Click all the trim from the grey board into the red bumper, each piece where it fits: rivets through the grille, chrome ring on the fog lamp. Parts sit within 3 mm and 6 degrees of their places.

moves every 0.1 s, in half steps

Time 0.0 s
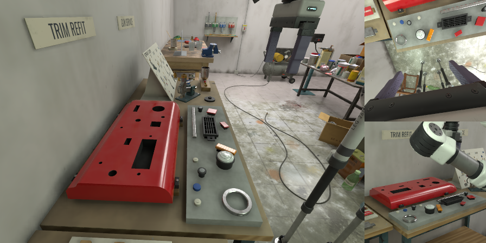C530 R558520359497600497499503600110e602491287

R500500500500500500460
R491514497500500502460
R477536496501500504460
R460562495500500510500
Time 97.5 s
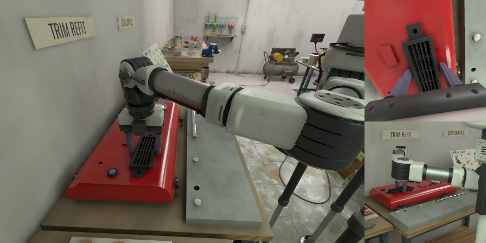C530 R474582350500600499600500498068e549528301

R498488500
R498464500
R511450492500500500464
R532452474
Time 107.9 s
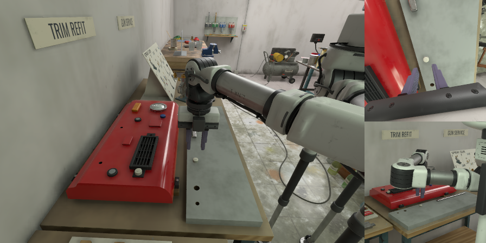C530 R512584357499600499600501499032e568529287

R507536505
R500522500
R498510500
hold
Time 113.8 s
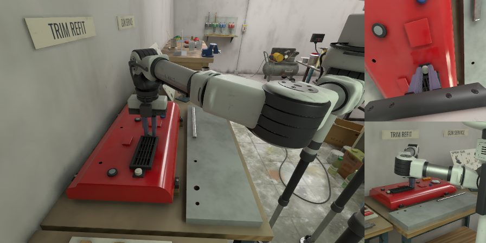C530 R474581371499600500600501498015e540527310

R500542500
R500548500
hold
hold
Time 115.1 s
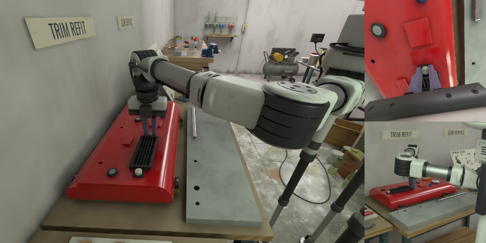C530 R474582371499600500600501498016e540527310

hold
hold
R502500500
R505474505
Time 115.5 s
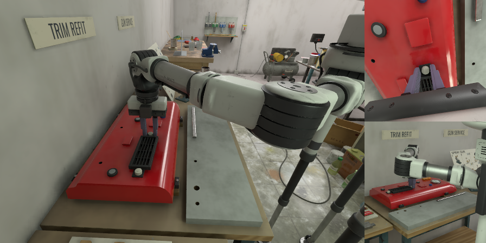C530 R474582371500600500600500498024e540527310

R511448514500500500506
R534454545
R558480573
R569498587
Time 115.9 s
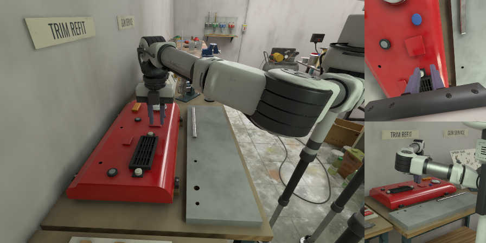C530 R481574380499600500600501498024e540523312

R569502589
R571500591e476498535
R571500591e473504539
R569502589e472498546
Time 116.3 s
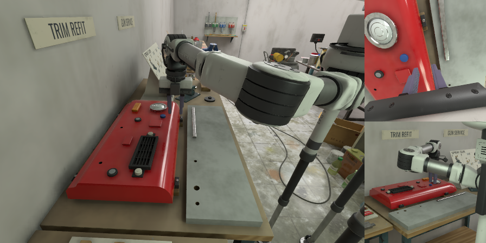C530 R496574399499600499600501498030e535522319

R569504589e471494552
R566518586
R561536578
R545554557
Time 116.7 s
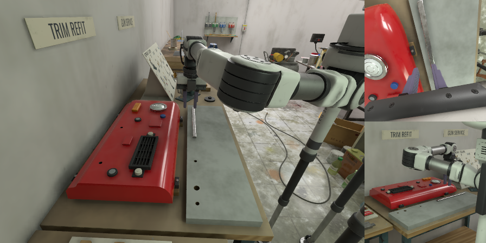C530 R509578418499600500600501498030e529522330

R528560534
R513552514
R505538505
R500522502
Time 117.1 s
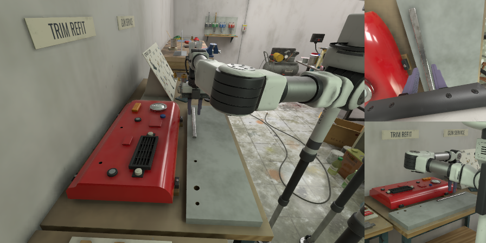C530 R513589422499600500600501498030e526527333

R500510500
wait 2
R500500500
hold
R500502500
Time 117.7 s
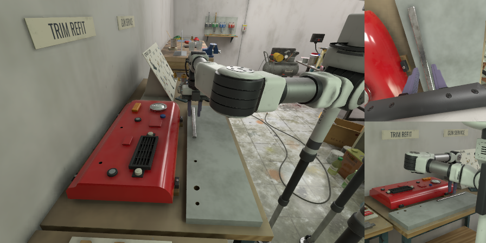C530 R513590422499600500600501498030e526528333

R500514500
R500526500500502500500
R500530500
R502526500
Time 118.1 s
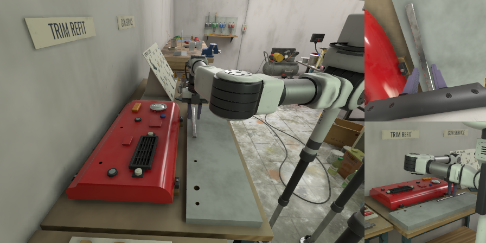C530 R513594422499600500600501497030e526530334

R500516500
R500510500
hold
hold
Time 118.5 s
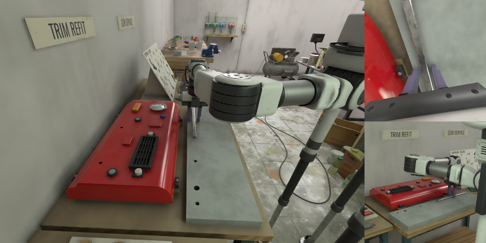C530 R513597422499600500600501497030e526531334

R500500500500500500470
hold
hold
hold
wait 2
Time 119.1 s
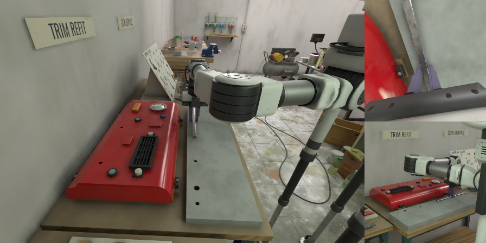C530 R513597422499600500600501497015e526531334

hold
hold
R500480500
R498458498
R493434495
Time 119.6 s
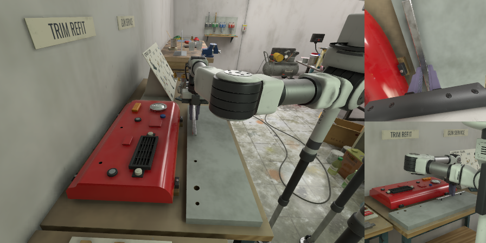C530 R513593422499600500600501497015e526529333

R486420488
R468418471
R449428454
R435450443e518492464
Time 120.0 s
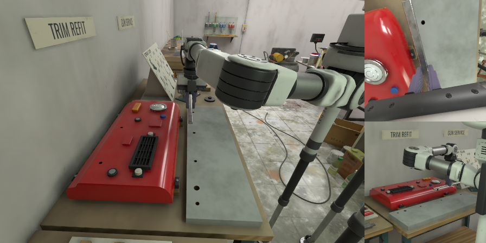C530 R507576416499600500600501497015e529521329

R426470436e516502467
R421488431e515502471
R420496429
R420500429
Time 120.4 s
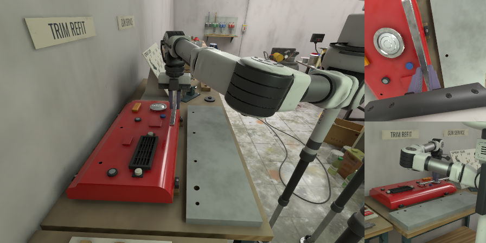C530 R491572402500600500600500497015e532522323

R420502429
R420502429
R420500429
R420500429
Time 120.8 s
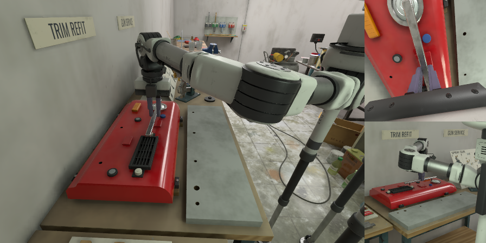C530 R474572386500600500600500497015e534523320

R420500429
R421500431
R425500434
R439502446498500502500
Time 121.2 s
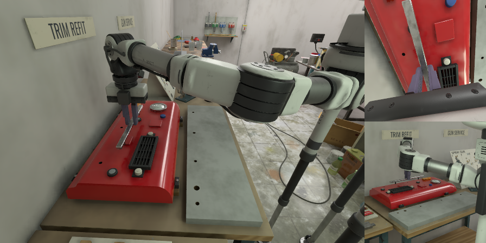C530 R458573371500600500600500497015e532523322

R454506459
R471514477
R486520488
R493516497
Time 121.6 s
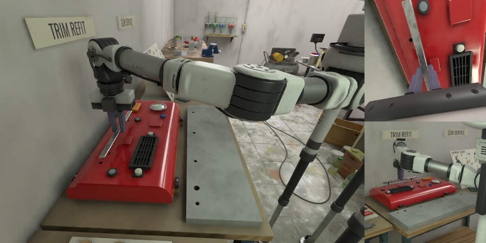C530 R451575365500600499600500497015e531525325

R498508498
hold
hold
R500500502
hold
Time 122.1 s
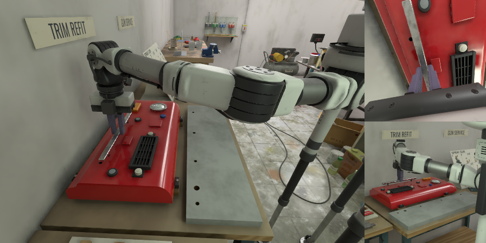C530 R450577365499600499600501497015e531525325

hold
hold
R485498486
R473500474
R475502476
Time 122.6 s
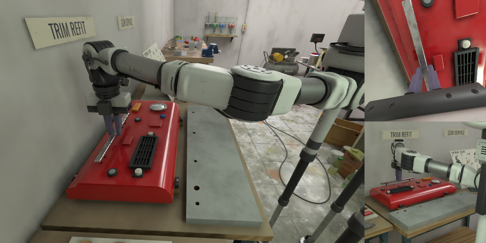C530 R448576363500600500600500497015e530525326

R485506486
R495508495
R498510498
R500510498
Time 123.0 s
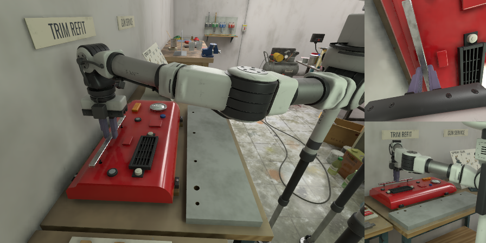C530 R446578361499600500600501497015e529526327

R500508500
R500508500
R500510500
hold
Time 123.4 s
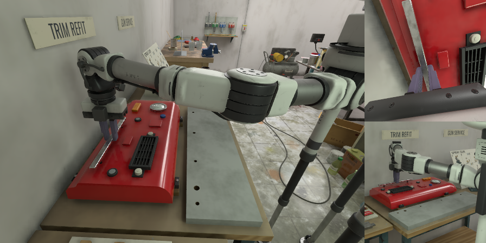C530 R446580361500600499600500498015e529527327

hold
hold
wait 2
R500510500
R500522500
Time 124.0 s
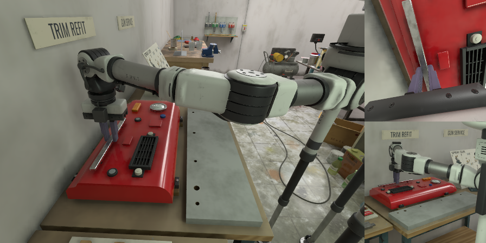C530 R446581361500600499600500498015e529528327

R500532500
R500532500
R500540500
R500546500
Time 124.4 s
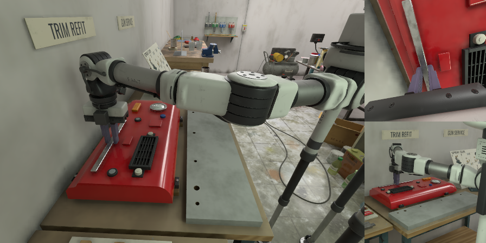C530 R446583361499600500600501498015e529529327

hold
R500548500
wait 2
R500522500
R500498500
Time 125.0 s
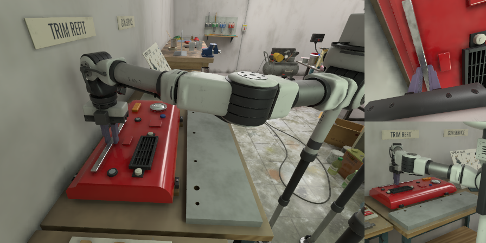C530 R446583361498600500600502498015e529529327

R500494500
hold
hold
R500500500
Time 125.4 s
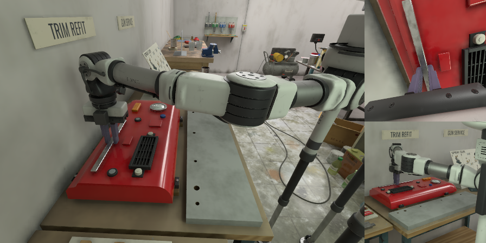C530 R446583361499600500600501498015e529528326

R500504500500500500511
R500506500
hold
hold
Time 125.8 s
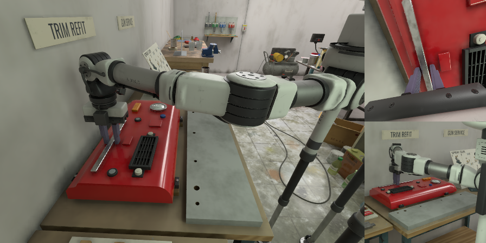C530 R446583361499600500600501498026e529529327

hold
hold
R500498500
R500478500
R500454500500500500540
